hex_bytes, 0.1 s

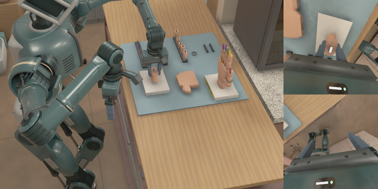R -93 996 962, 0 100 0, -13 0 -99, 110. L 53 1261 1408, 0 100 0, -98 0 -20, 32. Base. Camera 2215, 0 70 71, 100 0 0

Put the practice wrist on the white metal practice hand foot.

8008008008008008000007FF80383A7F67E87FFFFF800800800
